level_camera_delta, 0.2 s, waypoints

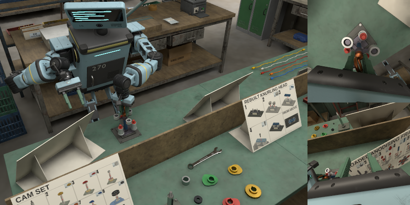R -365 794 1040, 39 70 -59, -83 0 -55, 50. L -161 981 1205, 0 100 0, -92 0 39, 23. Base. Camera 1130, 0 60 80, 100 0 0

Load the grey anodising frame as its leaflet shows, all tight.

R500500500 L499501500500555501477 B500500500
